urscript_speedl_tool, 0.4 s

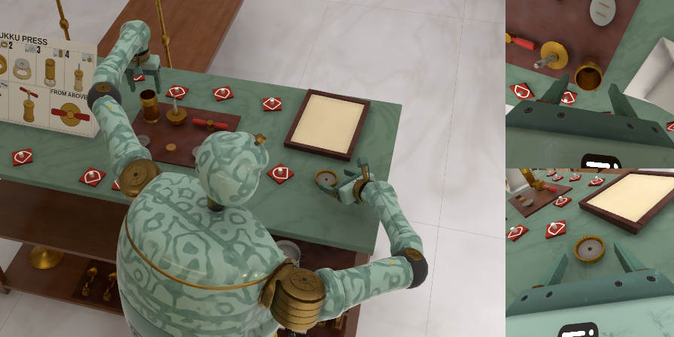R 198 1470 1322, -51 45 73, 82 -1 57, 86. L -383 1374 1643, 1 100 -1, -99 1 15, 74. Base. Camera 1507, -2 73 68, 100 3 0

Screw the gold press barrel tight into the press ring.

speedl(in_tool([0.006, -0.005, 0.033, 0.00, 0.01, 0.01]), a=5) # right
rq_move(56) # right
speedl(in_tool([0.001, -0.004, 0.016, -0.01, -0.03, -0.01]), a=5) # left
rq_move(84) # left
set_base([0.000, 0.000, 0.000])
